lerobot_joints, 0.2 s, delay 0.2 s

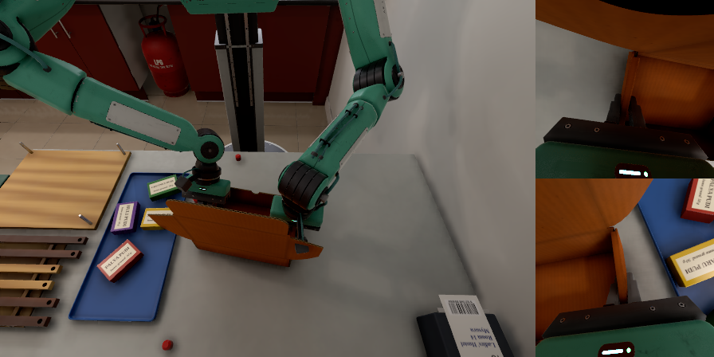R joints 72 20 -123 95 -150 68 -59, 570 -98 24, 53 -14 -84, -26 -97 0, 9. L joints 40 18 -53 76 42 -91 26, 617 126 40, -1 -1 -100, -26 -97 1, 14. Torso joints 785. Base. Camera 868 49 619, -58 4 -81, 6 100 0
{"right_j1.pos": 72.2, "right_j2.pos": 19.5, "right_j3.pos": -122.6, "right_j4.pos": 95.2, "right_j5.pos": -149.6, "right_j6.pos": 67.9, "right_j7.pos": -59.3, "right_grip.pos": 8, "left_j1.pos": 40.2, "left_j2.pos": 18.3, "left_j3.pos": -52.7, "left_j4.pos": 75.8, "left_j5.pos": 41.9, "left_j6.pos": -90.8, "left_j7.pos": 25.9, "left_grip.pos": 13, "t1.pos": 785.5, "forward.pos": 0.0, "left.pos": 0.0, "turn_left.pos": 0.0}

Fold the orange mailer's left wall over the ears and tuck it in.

{"right_j1.pos": 71.7, "right_j2.pos": 19.1, "right_j3.pos": -123.1, "right_j4.pos": 94.8, "right_j5.pos": -151.1, "right_j6.pos": 68.7, "right_j7.pos": -58.4, "right_grip.pos": 0, "left_j1.pos": 39.4, "left_j2.pos": 19.2, "left_j3.pos": -50.3, "left_j4.pos": 75.4, "left_j5.pos": 45.4, "left_j6.pos": -89.2, "left_j7.pos": 23.2, "left_grip.pos": 0, "t1.pos": 785.2, "forward.pos": 0.0, "left.pos": 0.1, "turn_left.pos": 0.0}
